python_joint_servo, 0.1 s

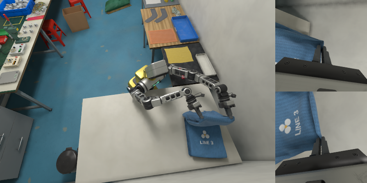R joints 131 11 -98 74 -115 80 -4, 600 -46 1067, 91 -15 -38, 33 -29 90, 5. L joints 114 8 -71 27 -95 56 79, 733 107 1064, 83 -36 -43, 34 -29 90, 6. Torso joints 130. Base. Camera 544 -544 1981, -39 28 -88, 65 76 -4
right.servo_j([2.291, 0.193, -1.708, 1.292, -2.014, 1.388, -0.063])
right.gripper.move(0.005)
left.servo_j([1.986, 0.145, -1.248, 0.466, -1.660, 0.979, 1.376])
left.gripper.move(0.006)
torso.move(0.130)
base.move(0.000, 0.000, 0.000)

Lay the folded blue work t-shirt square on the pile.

right.servo_j([2.289, 0.190, -1.705, 1.290, -2.013, 1.383, -0.067])
right.gripper.move(0.004)
left.servo_j([1.985, 0.158, -1.253, 0.482, -1.666, 0.979, 1.391])
left.gripper.move(0.005)
base.move(0.000, 0.000, -0.010)
